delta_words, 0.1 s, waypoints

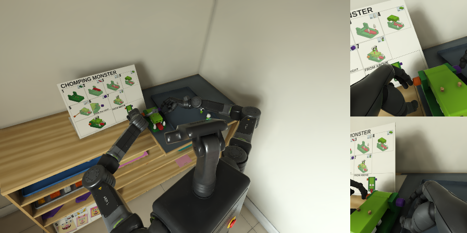R 26 819 900, -69 67 -29, -52 -18 84, 17, tips 15 25 124, 15 69 125, 7 44 72, -10 40 65, -21 38 58. L -107 823 806, 19 88 43, 61 23 -76, 34, tips 15 -23 124, 23 -71 125, 6 -72 125, -10 -40 66, -22 -39 59. Base. Camera 1663, 8 69 72, 99 -12 0

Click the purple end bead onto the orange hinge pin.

R down 1 near 6 open 1t500501500i500500500m500500502r500500500l500501500 L left 1 up 2 tipaway 0 close 1t499500500i500500500m500500500r500500500l500500500 B500500500
